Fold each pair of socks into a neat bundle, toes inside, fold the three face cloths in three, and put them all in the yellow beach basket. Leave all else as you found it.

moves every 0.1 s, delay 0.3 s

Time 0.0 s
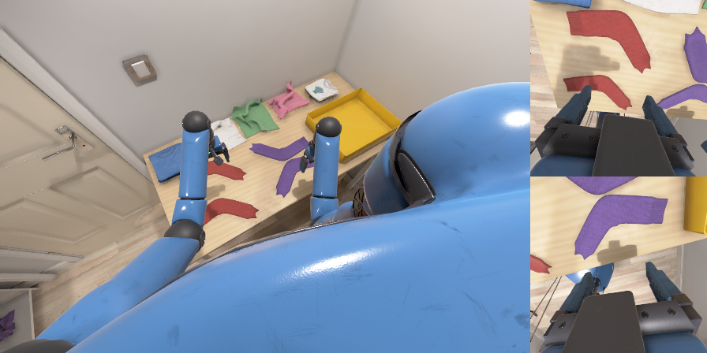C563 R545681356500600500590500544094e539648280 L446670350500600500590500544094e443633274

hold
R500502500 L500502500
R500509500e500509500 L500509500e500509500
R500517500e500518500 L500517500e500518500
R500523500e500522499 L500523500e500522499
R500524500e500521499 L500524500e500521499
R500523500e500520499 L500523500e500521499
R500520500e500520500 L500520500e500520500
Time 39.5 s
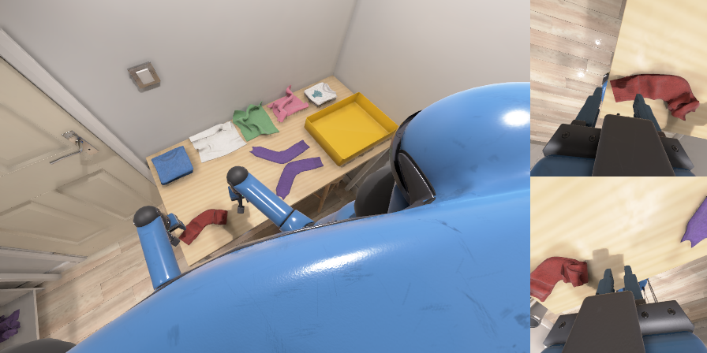C563 R476709329499600500596501527022e534648275 L402714293500600500581500559058e441648224

R500500500
hold
R501500501 L500500499500501500497
R504499505 L501500499501503501496
R507499509500499500500 L501500499503506502500
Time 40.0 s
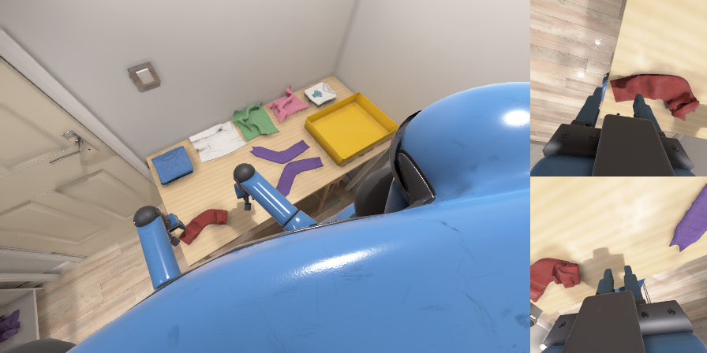C563 R478709330500600500596500527022e535648274 L402714293500600500581500559058e441648224

R510499513500498500500 L502500499504508502500
R512499515500498500500 L502501500504510503500
R514499517500498500500 L502501499504511503497
R515499519500498500500 L501501499505512502500
R515498520500498500500 L501502499506513502497
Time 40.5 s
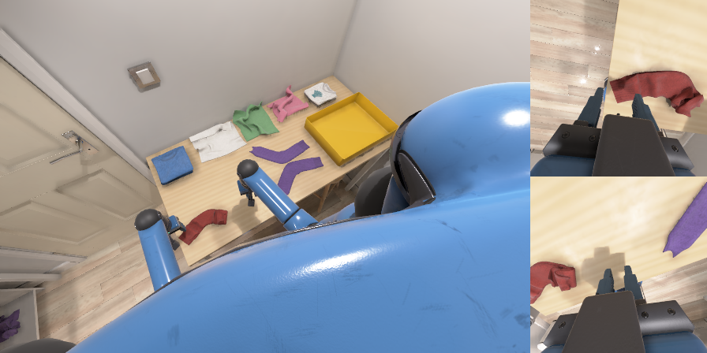C563 R483709336500600499595500530022e534648275 L403715293497600506589500546051e443648221

R516498521501498500500 L502502498507514502500
R517499521501498500500 L503502498507515502497
R517499522500497500500 L503503498507515502500
R517498523500497499500 L502503499507515502497
R518498523500498499500 L502503499508515501500
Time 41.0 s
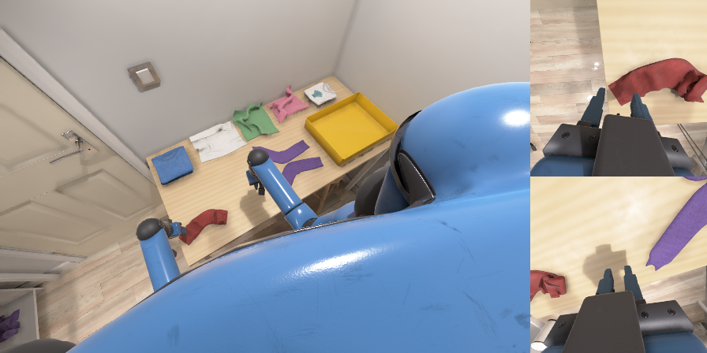C563 R491709348499600500594501534022e533647279 L404716292496598519598500521045e447647214

R518499522500498500500 L502503498508515500497
R517498521501497500500 L502504498507516500500
R516498521501497500500 L502504499507516500497
R515498520500498500500 L502504499508515499500
R515499519500498499500 L502504498507514499500
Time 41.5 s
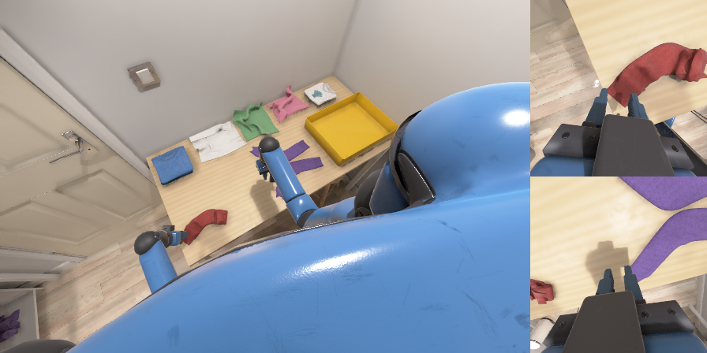C563 R501708360500600500592500539022e532646286 L405718291503594533600500491036e451647210

R514499518500498499500 L502504498506514499500
R512499516500498500500 L502504499506513498500
R510499514 L502504499506512498500
R509499511501499500500 L501504499505511498500
R508499509 L500504500505510498500
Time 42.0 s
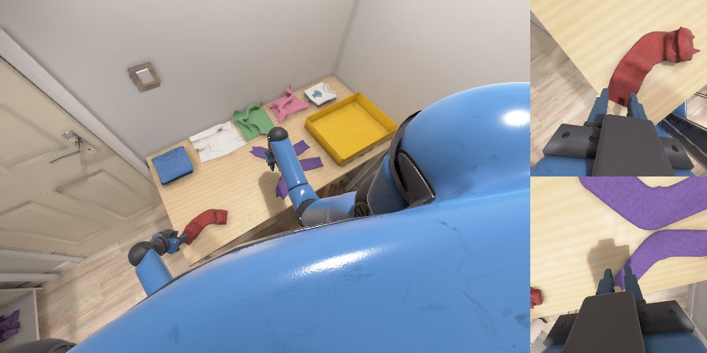C563 R509707370500600499591501542022e532645294 L406720291516589542594500465036e453647212

R505499506 L500504500504508498500
R503499504500499500500 L501505499503507498500
L500506499503506498500
L500507500503505498500
L500508500502505499500
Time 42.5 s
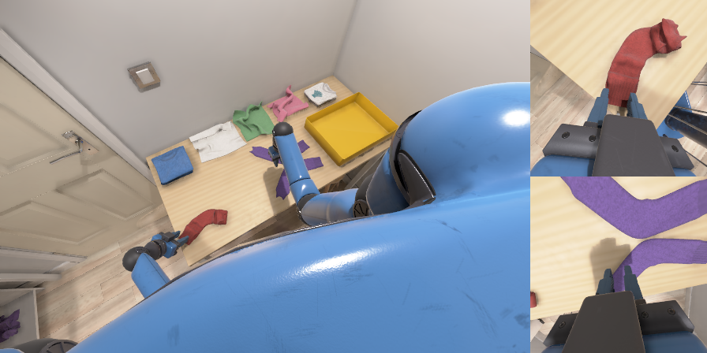C563 R512707374500600500590500544022e532644297 L407723290526585546587500451036e450647216

L500508500502505499500
L500507500
L500507499501502499500
L500506500
L500504500
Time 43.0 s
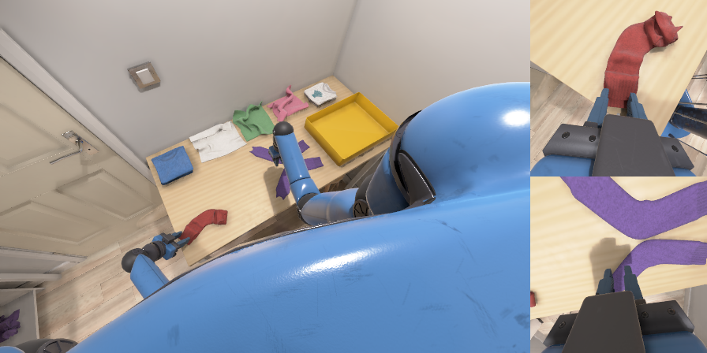C563 R512707374500600500590500544022e532644297 L407727290532582547582500443036e447648219

L500502500500500500497
L500501500500500500496
L500500500499500500508
hold
hold
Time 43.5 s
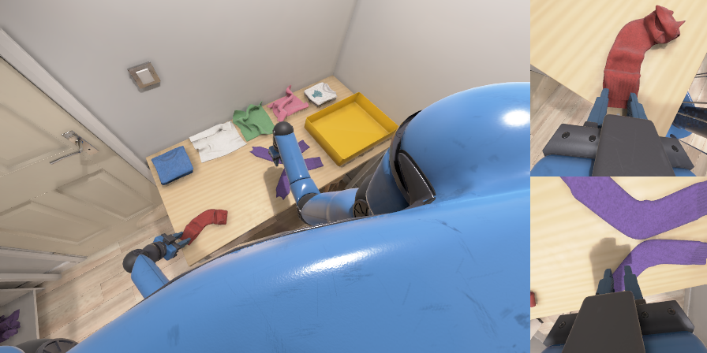C563 R512707374500600500590500544022e532644297 L407729291533582547582500442036e446648220

hold
hold
L501496500
L501493501
L501493501
L502494502
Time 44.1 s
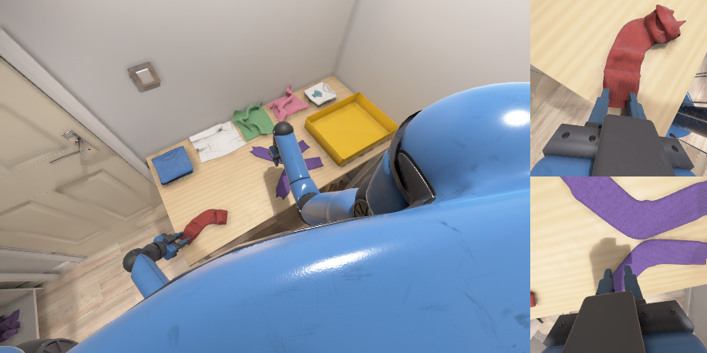C563 R512707374500600500590500544022e532644297 L407728291533582546582499442034e446648220

L504496505
L505499506
L505500506
L505501506
L504503505
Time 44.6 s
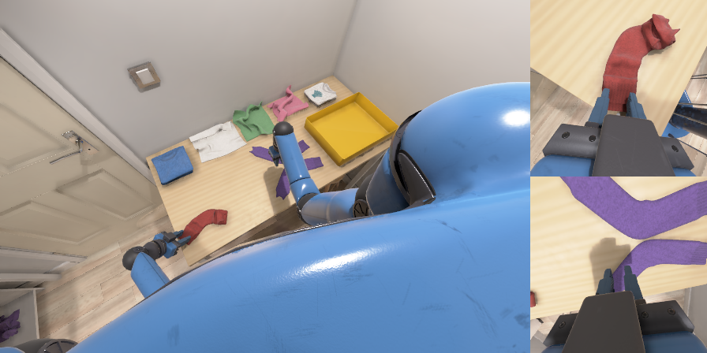C563 R512707374500600500590500544022e532644297 L409726293533582546582499442034e447648219

L502506502
L501507501
L500506501
L500504500
hold
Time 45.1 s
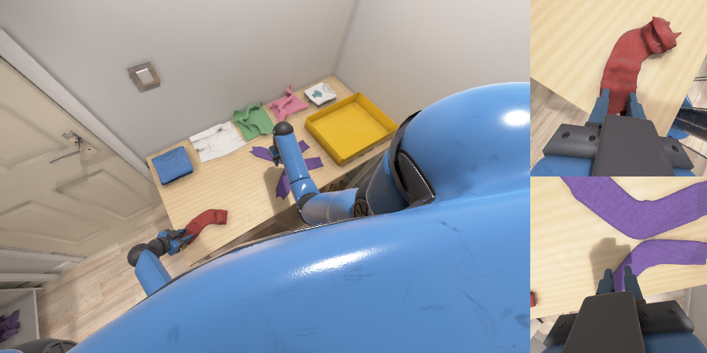C563 R512707374500600500590500544022e532644297 L410729295533582546582499442034e446648220

hold
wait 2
L500502499500500500497
hold
hold
L500502499500500500508
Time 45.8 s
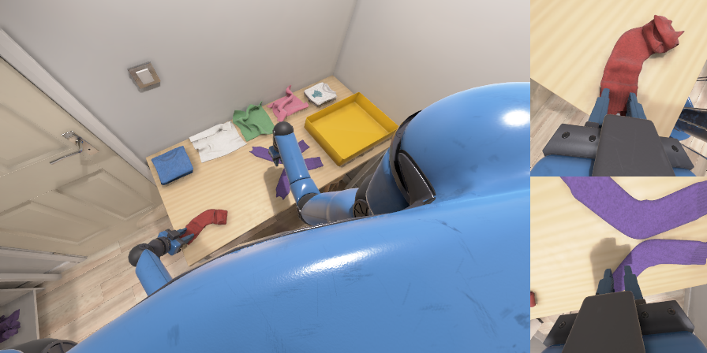C563 R512707374500600500590500544022e532644297 L410729295533582547582500442034e445648220

hold
L501502499499500500497
hold
hold
L501502499500500500508
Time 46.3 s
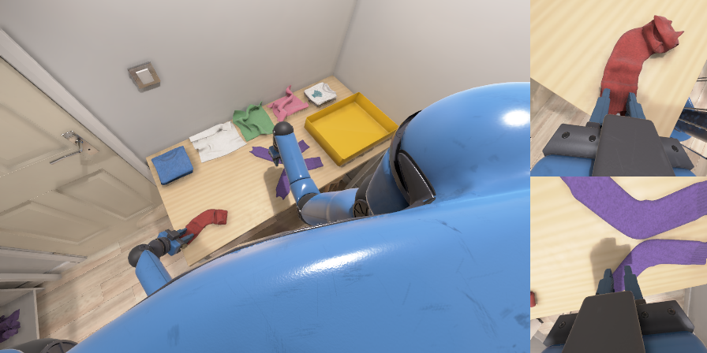C563 R512707374500600500590500544022e532644297 L410729295533582547582500442032e445648220

L501502499500500500497
hold
hold
L500502500499500500496
hold
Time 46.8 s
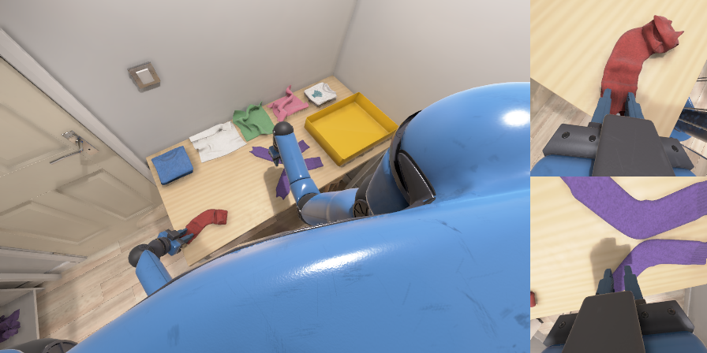C563 R512707374500600500590500544022e532644297 L410729295533582547582500442025e446648220

L501502499500500500497
hold
L501502499499500500497
hold
L500502499500500500497
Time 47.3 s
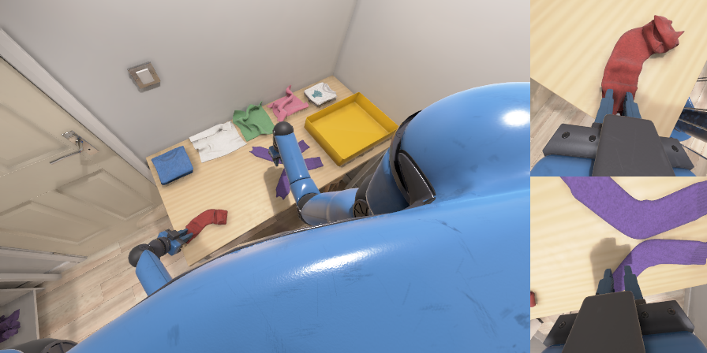C563 R512707374500600500590500544022e532644297 L410729295533582547582500443019e446648220

hold
L501502500499500500497
hold
L500502499500500500497
hold
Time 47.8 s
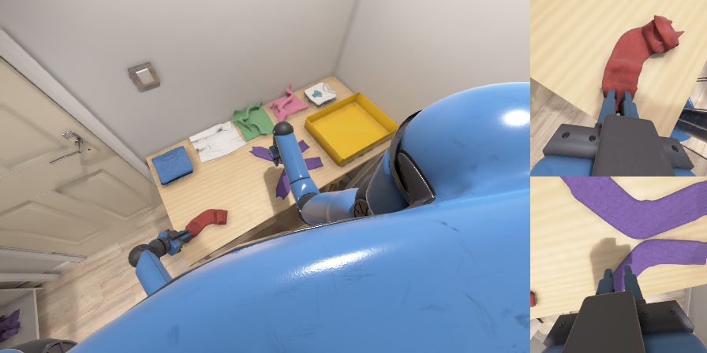C563 R512707374500600500590500544022e532644297 L410729295533582547582500443013e445648220

L501502499499500500497
hold
hold
L500502499500500500500
hold
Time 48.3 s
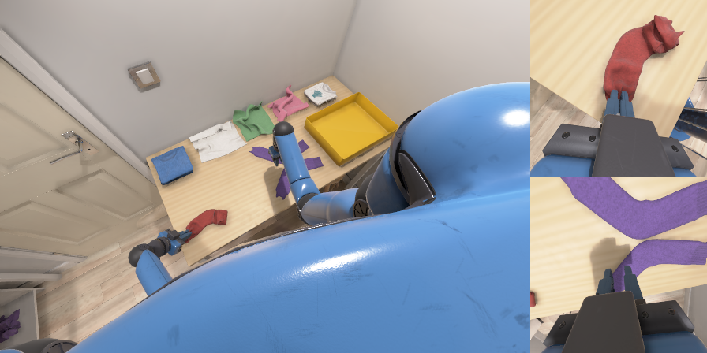C563 R512707374500600500590500544022e532644297 L410729295533582547582500443006e445648220

hold
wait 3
L501498500497501502500
L502494501494501504500
L502490502492501506497
L502486502491502507500
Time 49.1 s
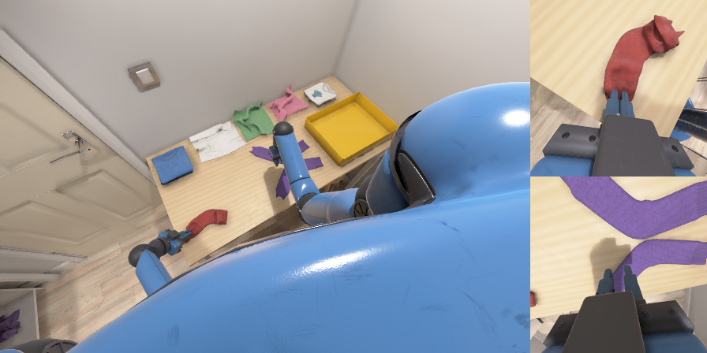C563 R512707374500600500590500544022e532644297 L410729295533582547582500442006e446648220

L502486502491503507500
L503487503490503507508
L504489505490504507497
L505490507491506507500
L506491508491507508500
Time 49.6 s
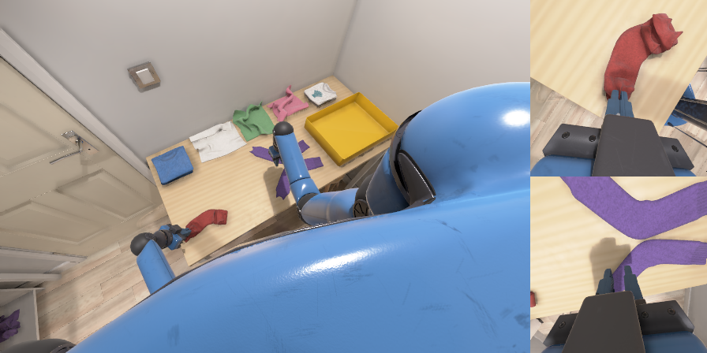C563 R512707374500600500590500544022e532644297 L411723296524592531580500439004e446648218

L509491509490508509508
L510491511490509510500
L511491512491510510500
L511492512492510509508
L511493511492510508500
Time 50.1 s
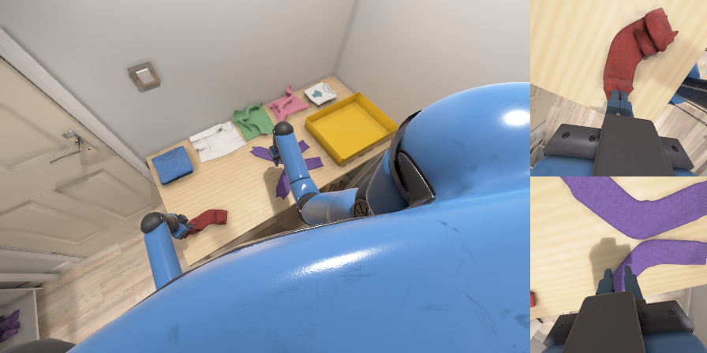C563 R512707374500600500590500544022e532644297 L415717300511599511571500430004e442648223

L510494510493509508500
L508495509494508507500
L507496507496506506500
L505497506498504504500
L503499502499502502500
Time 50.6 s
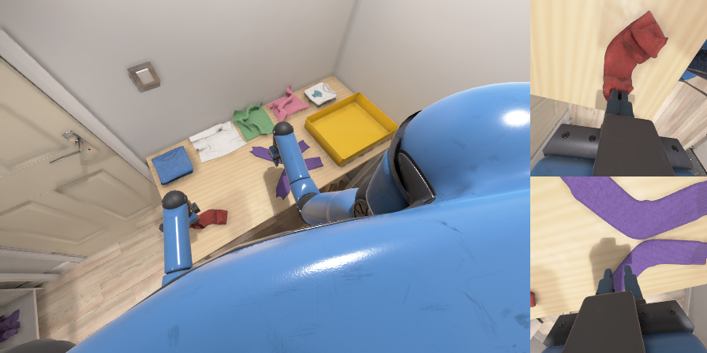C563 R512707374500600500590500544022e532644297 L421713307493600494556499417005e440648232

hold
hold
hold
hold
hold
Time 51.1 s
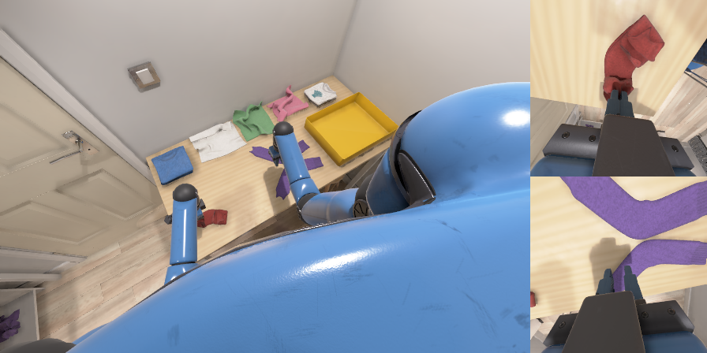C563 R512707374500600500590500544022e532644297 L422712308488599493553500415005e440647234

hold
hold
hold
hold
hold
hold
hold
L500499500
hold
hold
hold
hold
L500500500
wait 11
R500499500
Re500504501 L500499500e500504501
Re500509500 Le500509500
R500499500e500512500 Le500512500
Re500514500 Le500514500
Re500517501 Le500517501
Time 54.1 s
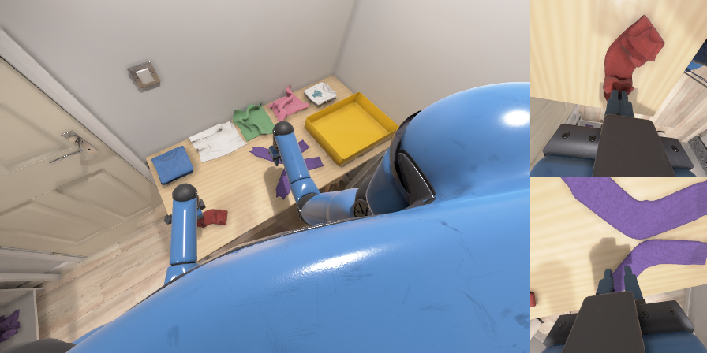C563 R512706374500600500590500544022e532644297 L422711308488599493553500415005e440648234

Re499519501 Le500519501
Re499519502 Le500519502
Re499519503 Le500519502
Re499518503 Le500519503
R500500500e499517503 Le500518503
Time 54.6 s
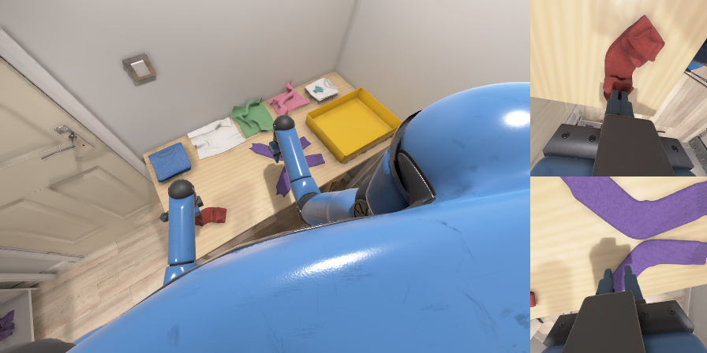C563 R512695374500600500590500544022e532644297 L422701308488599493553500415005e440647233

Re499515503 Le500516503
Re499512503 Le500513503
Re499509502 L500501500e500510503
R500501500 Le500506502
hold
